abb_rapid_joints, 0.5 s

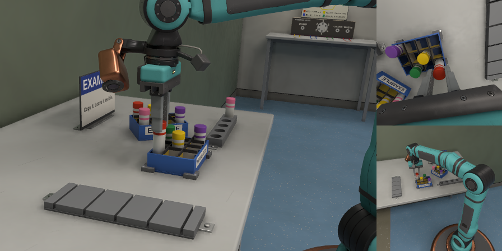R joints -18 -3 104 0 79 28, 599 171 99, 0 0 -100, 18 98 0, 26. Camera 492 958 342, 6 -95 -29, -100 -8 6
MoveAbsJ [-17.6,-2.8,103.8,0.0,79.0,28.3], vmax, fine, tool0;
g_MoveTo 25.6;

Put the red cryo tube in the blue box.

MoveAbsJ [-17.7,-2.4,106.5,0.0,76.0,28.3], vmax, fine, tool0;
g_MoveTo 20.7;
